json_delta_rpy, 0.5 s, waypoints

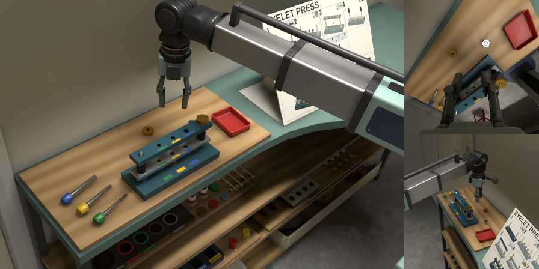R 745 203 147, 0 0 -100, -69 -72 0, 40. Camera 59 795 842, 53 -54 -66, -67 -74 7

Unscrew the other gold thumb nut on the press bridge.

{"arm": {"position": {"x": -65.7, "y": -28.5, "z": 22.0}, "rotation": {"roll": -0.4, "pitch": 0.1, "yaw": -22.0}}}
